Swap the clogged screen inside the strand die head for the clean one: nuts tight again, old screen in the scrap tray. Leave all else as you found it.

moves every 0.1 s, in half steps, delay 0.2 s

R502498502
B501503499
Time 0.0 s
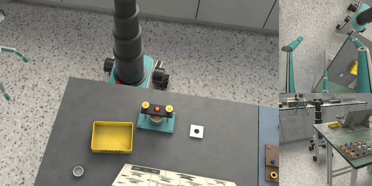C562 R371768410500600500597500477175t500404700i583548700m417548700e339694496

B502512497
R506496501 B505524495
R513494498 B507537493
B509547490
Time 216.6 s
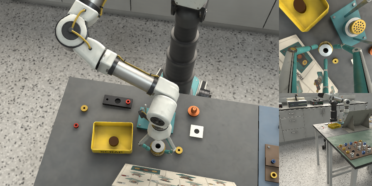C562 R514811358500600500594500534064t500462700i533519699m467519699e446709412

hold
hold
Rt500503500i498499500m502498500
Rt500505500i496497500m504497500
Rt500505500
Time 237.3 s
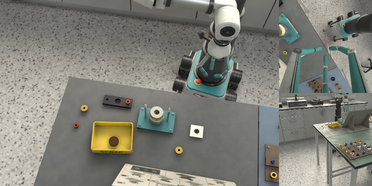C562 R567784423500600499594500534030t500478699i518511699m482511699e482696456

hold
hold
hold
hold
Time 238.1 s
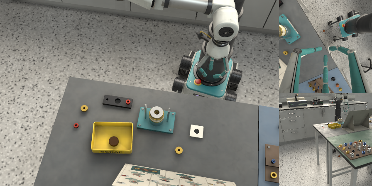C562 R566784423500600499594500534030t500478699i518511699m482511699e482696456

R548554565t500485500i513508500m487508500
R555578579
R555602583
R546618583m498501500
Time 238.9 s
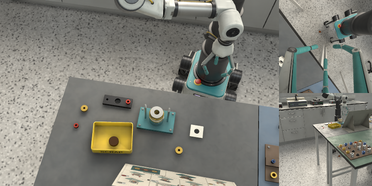C562 R578810443500600500594500534062t500463699i532519699m468519699e490718458

R463636559
R445632557
R425622556
R411612556e451530595
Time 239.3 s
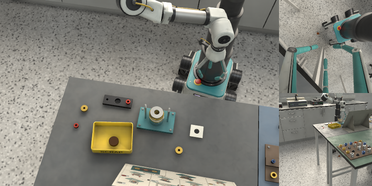C562 R573832452500600500594500534062t500463699i532519699m468519699e489728467

R401604554e447526606
R396602551
R398604547
R406606540e474520581
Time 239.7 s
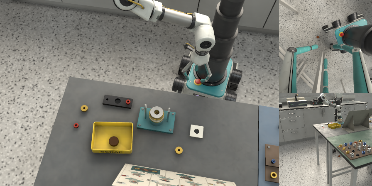C562 R558850460500600500594500534062t500463699i532519699m468519699e482733481

R427600534e489530573
R449584526e500530557
R471556515
hold
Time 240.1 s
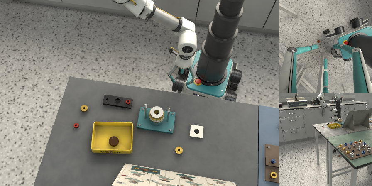C562 R546866466500600500594500534062t500463699i532519699m468519699e479737493

hold
hold
hold
hold
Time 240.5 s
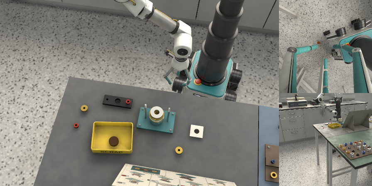C562 R544870466500600499594500534062t500463699i532519699m468519699e480738494

R502500502
R502506502e496510510
R502516502e497524516
R502526502e496536522
R502536500e498546522
R502546500e499554520
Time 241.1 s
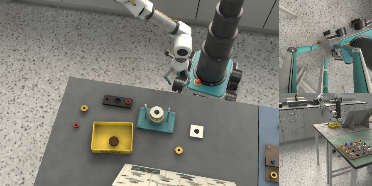C562 R544872467500600500594500534062t500463699i532519699m468519699e480741496

R502556500e501564520
R502566502e502570521
R500566502e503570519
R500562502e502566514
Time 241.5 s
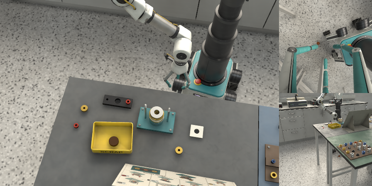C562 R544880467501600500594500534062t500463699i532519699m468519699e481751499

R502558500e500562512
R502552500e498560510
R502554502e498560512
R502552502500500500500e496560510
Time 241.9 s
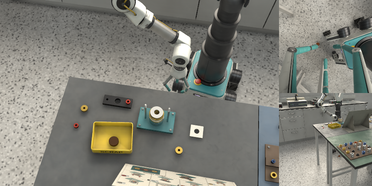C562 R544890467500600500594500534062t500463699i532519699m468519699e481761501

R502556502e496562510
R504554503e496562510
R504556503e498564510
R502554500e497562508
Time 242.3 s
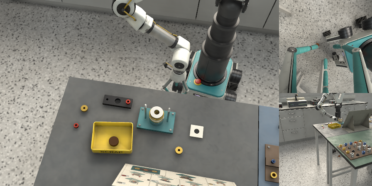C562 R544899467501600500594500534062t500463699i532519699m468519699e481771502

R502554502e497562508
R502554502e495562507
R502556502e497564508
R502558502500500500500e497564508
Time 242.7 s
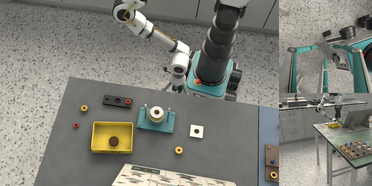C562 R544908467501600500594499534062t500463699i532519699m468519699e480781503

R502558502e497564508
R502558502e497564508
R502554502e495562507
R502554500e495562505
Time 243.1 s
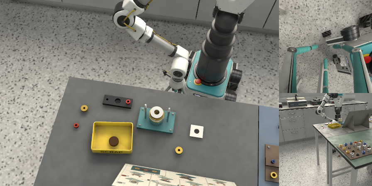C562 R544917467501600500594499534062t500463699i532519699m468519699e480791504

R502554502e495562505
R502554500e495564505
R502556500e495566507
R502558500e497568508
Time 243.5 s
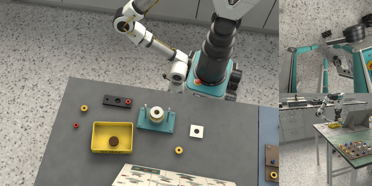C562 R544926468501600500594499534062t500463699i532519699m468519699e480801504

R500556502e497566508
R500556500e497564508
R500554500e496564510
R500550498e496564510
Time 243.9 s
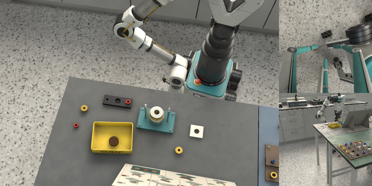C562 R544935468501600500594499534062t500463699i532519699m468519699e479811506

R500544498e492562511
R498534498e492554511
R498524498e496540511
R501514496e500524512
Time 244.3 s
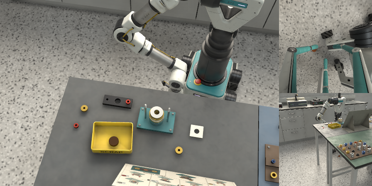C562 R544943467501600500594499534062t500463699i532519699m468519699e478821507

R501506496
hold
R500500500
hold
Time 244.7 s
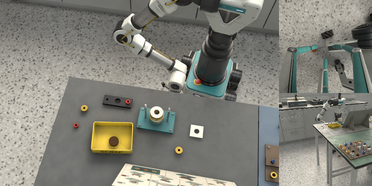C562 R544945466501600500594499534062t500463699i532519699m468519699e478824508

hold
R504502476500474502500t500498500i502501500m498501500
R505504448500446502500
R508512416498412502500
R511520400500392500500
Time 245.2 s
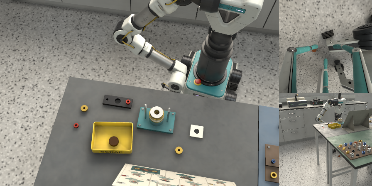C562 R544945464500600499590500544065t500461699i533519699m467519699e479825505

R513530389500378500500
R516536385500374500500
R518544387500372502500
R517550391500370502500
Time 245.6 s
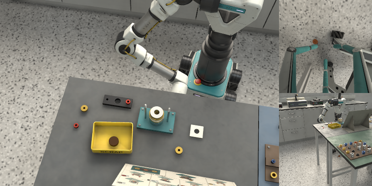C562 R546949447501600500548500588066t500461699i534520699m466520699e482824486

R518560398500370502500
R515568403500372500500
R512570421500384500500
R509564439498404500500e572510437
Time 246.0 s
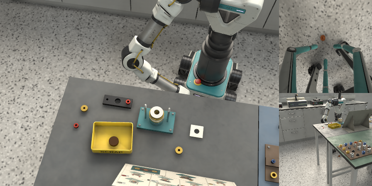C562 R549959431500600500480500598066t500461699i534520699m466520699e491823465

R507544463498436500500e550512470
hold
hold
hold
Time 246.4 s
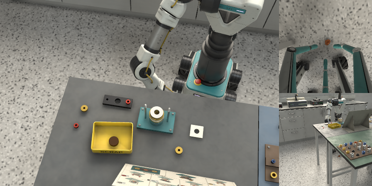C562 R550967423501600500442501581066t500461699i534520699m466520699e501824457

R500500502500498500500
hold
hold
hold
hold
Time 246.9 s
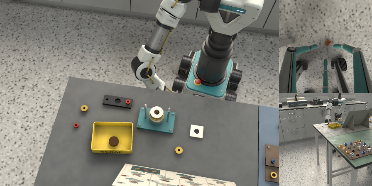C562 R550968423501600500440501580066t500461699i534520699m466520699e501825457

hold
R500498500
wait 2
R500502502
R501514504e498520500
R505534509502500500500e494542499
R504554511e490562496
R503568509e492574497
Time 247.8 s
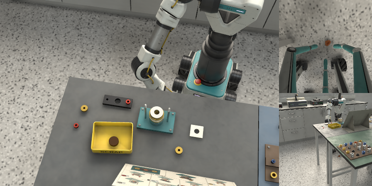C562 R550970424501600500440501580066t500461699i534520699m466520699e501827457

R501568506e491574494
R501566504500500500500e489572494
R502558502e485570491
R502556500e483568491
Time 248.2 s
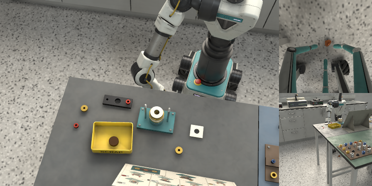C562 R550981425501600501440500580066t500461699i534520699m466520699e499838457

R502552500e481568491
R500552498e481568491
R497548495e479566490
R497540491498500502500e475562492
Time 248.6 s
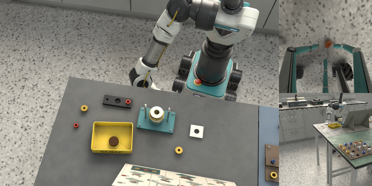C562 R550990425501600501440500580066t500461699i534520699m466520699e497849455

R496526487e475548492
R498510489
R497502493498500502500
hold
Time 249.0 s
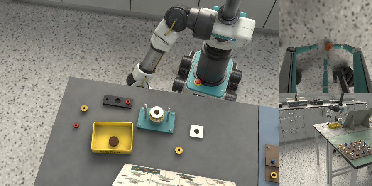C562 R550995424501600500440500580066t500461699i534520699m466520699e493857454

hold
hold
hold
R499508504500502500500i499499500m501499500
R499518506
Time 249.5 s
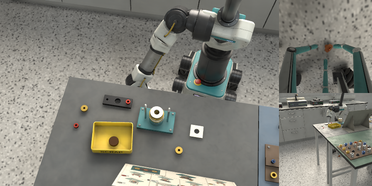C562 R550995423500600499440500580066t500461699i534520699m466520699e492858454

R499536508t500504500i494496499m506496499
R501550506500502500500t500501500i500500501m500501500
R499560506i501501500m499501500
R501560504
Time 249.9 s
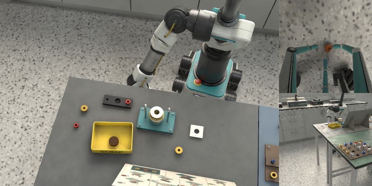C562 R549999424500600500440500580058t500463699i530517699m470517699e495860455

R500552502
R502542502
R500528500
R500518502
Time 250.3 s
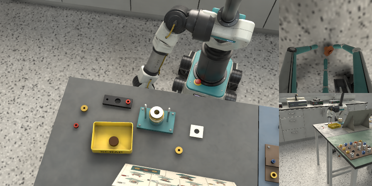C562 R549999424500600500441500581063t500462699i533519699m467519699e502864456

R500510502
hold
hold
hold
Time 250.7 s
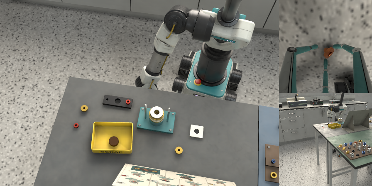C562 R549999424500600500441500581064t500462699i533519699m467519699e505865456

hold
R500502500t500502500i497498500m503498500
R500506500t500506500i491495499m508495499
R500506500t500504500i496498500m503498500
Rt500504500i501500500m504498500
Rt500504500i502501500m499501500
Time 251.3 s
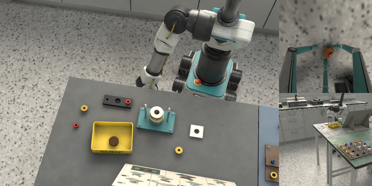C562 R549999424500600500441500581055t500466699i529517699m471517699e506865456

hold
Rt500501500i496498500m503499500
Rt500504499i490495498m510495498
Rt500508498i486492497m514492497
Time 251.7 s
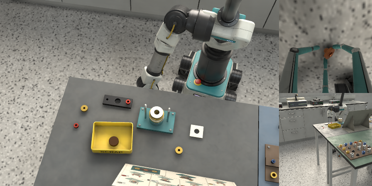C562 R549999424500600500441500581053t500470699i531517699m471517699e506865456

hold
Rt500504499
hold
Rt500493503i496502501m502503501
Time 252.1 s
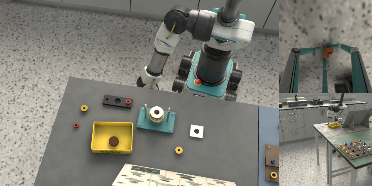C562 R549999424500600500441500581043t500478697i529512699m473512699e506865456

Ri495503501m503503501
Rt500495502i494503501m504504501
hold
Ri493500499m505501499
Ri492500499m506500499
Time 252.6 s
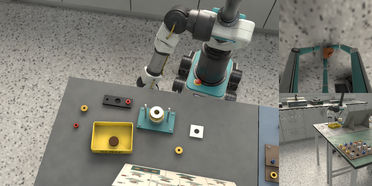C562 R549999424500600500441501581049t500471700i528516701m472516700e506865456

hold
R499498504498500500500i491499498m507499499
R497498506496500497500i491499498
R495498507493500495500i490499498
R494496509489500492500i490499498m508498499
R492494513486500489500m509498498
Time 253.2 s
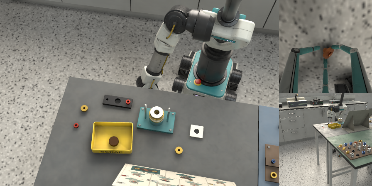C562 R549999425501600498441502581049t500471700i527515700m472516700e505865457

R489494516484500489500i490499498m510498498
R489494514484500489500i489498498
R489494516484500489500m511498498
R489494514486500489500i489498497m511498497
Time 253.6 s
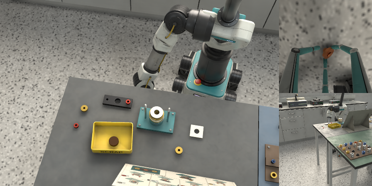C562 R548999426507599490441512580049t500471700i527515700m472515700e500866464

R491496515488500490500i488498497m512498497
R492496509
Ri487497497m513498497
hold
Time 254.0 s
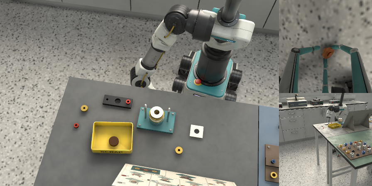C562 R547999428512598484442520579048t500471700i527515700m472515700e496866471

Rm514498497
Ri486497497
Rm515497497
Rt500497500i488498497m513499497
Rt500493500i492501497m509501497
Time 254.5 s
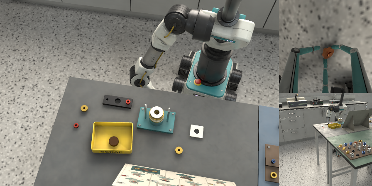C562 R547999428513598483442521579048t500471700i527515700m472515700e496866472

Ri493501497m508502497
Ri493501497m507501497
Ri494500498
Rm506499498
Ri495499499m505499499
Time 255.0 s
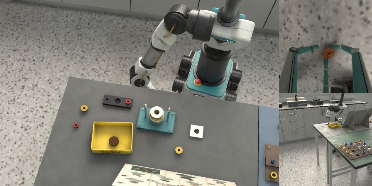C562 R547999428513598483442521579055t500464700i528518698m472518699e496866472

R502492498
R507490495i496499499m504499499
R510486492m503498500
R510486490i497499500
